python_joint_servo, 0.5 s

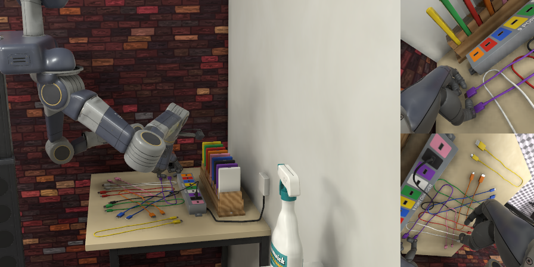R joints 39 60 -87 92 87 -84 155, 408 -20 144, -3 86 -50, -38 -48 -79, 10, tips 15 29 125, 15 65 125, 7 43 74, -10 40 66, -21 39 60. L joints 27 8 -21 84 19 -53 -25, 524 211 0, 9 -2 -100, -97 24 -9, 13, tips 17 -27 106, 17 -67 108, 6 -44 74, -10 -40 66, -21 -39 60. Torso joints 644. Base. Camera -71 -1752 739, 34 91 -26, 94 -35 -1
right.servo_j([0.674, 1.048, -1.515, 1.614, 1.511, -1.470, 2.709])
right.gripper.move(0.010)
right.move_thumb(0.015, 0.029, 0.125)
right.move_index(0.015, 0.065, 0.125)
right.move_middle(0.007, 0.043, 0.074)
right.move_ring(-0.010, 0.040, 0.066)
right.move_little(-0.021, 0.039, 0.060)
left.servo_j([0.471, 0.148, -0.375, 1.472, 0.337, -0.920, -0.433])
left.gripper.move(0.013)
left.move_thumb(0.017, -0.027, 0.106)
left.move_index(0.017, -0.067, 0.108)
left.move_middle(0.006, -0.044, 0.074)
left.move_ring(-0.010, -0.040, 0.066)
left.move_little(-0.021, -0.039, 0.060)
torso.move(0.644)
base.move(0.000, 0.000, 0.000)

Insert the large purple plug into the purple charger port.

right.move_index(0.015, 0.064, 0.125)
right.move_ring(-0.010, 0.041, 0.066)
left.servo_j([0.461, 0.138, -0.381, 1.476, 0.323, -0.911, -0.416])
left.gripper.move(0.014)
left.move_thumb(0.018, -0.026, 0.106)
left.move_middle(0.006, -0.043, 0.074)
left.move_ring(-0.010, -0.041, 0.066)
left.move_little(-0.021, -0.039, 0.059)
